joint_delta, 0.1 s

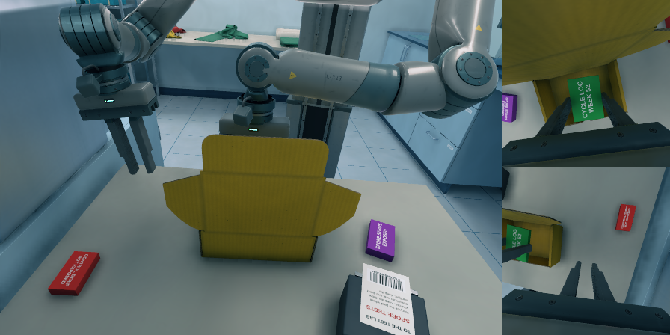R joints 27 37 -29 98 53 -102 16, 553 -308 160, -4 13 -99, 26 -95 -14, 26. L joints 45 4 -76 90 39 -97 87, 503 -80 116, 9 3 -100, 18 -98 -1, 73. Torso joints 944. Base. Camera 954 46 488, -80 -23 -55, -30 95 4

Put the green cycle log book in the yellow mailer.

R500499499500499500501500 L481461493388466572516495 T501 B500500500
